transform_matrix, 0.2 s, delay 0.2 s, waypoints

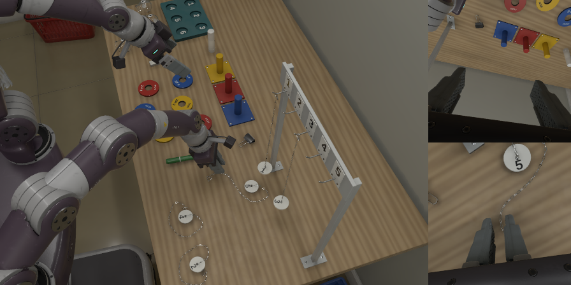R 540 121 843, 34 -11 -93, -30 -95 1, 18. L 472 277 1152, 55 12 -83, -19 98 1, 94. Camera 421 -480 1875, 10 55 -83, 98 -22 -3
right matrix: 0.891 -0.301 0.341 0.540 -0.279 -0.954 -0.113 0.121 0.359 0.006 -0.933 0.843; gripper: 0.018
left matrix: -0.814 -0.186 0.551 0.472 -0.146 0.982 0.116 0.277 -0.563 0.014 -0.827 1.152; gripper: 0.094

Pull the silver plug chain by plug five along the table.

right matrix: 0.890 -0.300 0.343 0.550 -0.278 -0.954 -0.112 0.118 0.361 0.004 -0.933 0.818
left matrix: -0.813 -0.171 0.556 0.472 -0.131 0.985 0.112 0.277 -0.567 0.018 -0.824 1.152; gripper: 0.093
